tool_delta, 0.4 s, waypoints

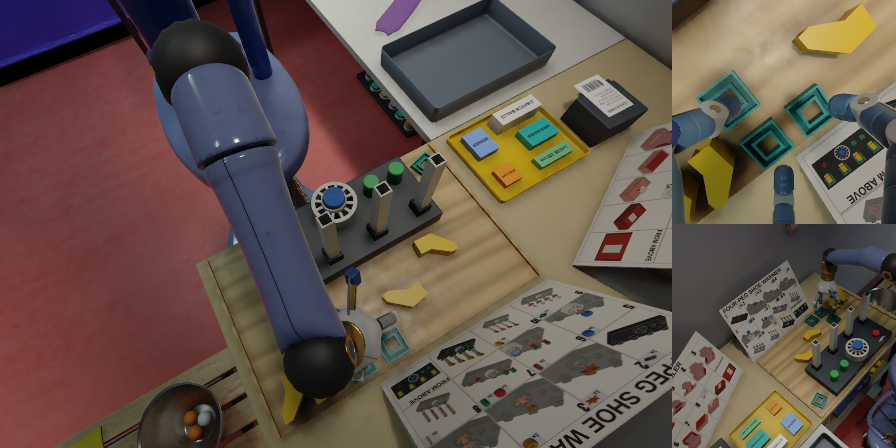R 14 608 57, 21 96 20, 81 -5 -59, 73, tips 0 -44 147, 39 23 146, -39 22 147. Base. Camera 726, -6 92 40, 100 6 0

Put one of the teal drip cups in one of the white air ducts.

R517559572508468490501t500500500i500500500m500501500 B500500500
